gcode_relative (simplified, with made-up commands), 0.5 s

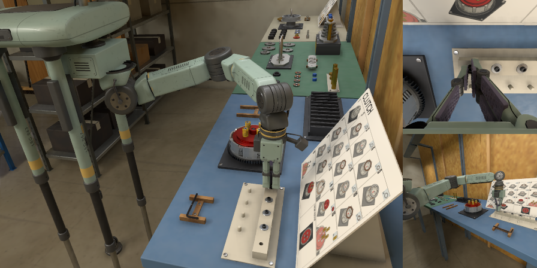R 768 -201 50, 0 0 -100, 0 -100 0, 5. Base. Camera 834 -919 605, -29 82 -49, 95 29 -8

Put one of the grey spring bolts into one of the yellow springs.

G91 G1 X-3.3 Y15.5 Z42.5 A-0.1 B0.0 C8.0 S0.0
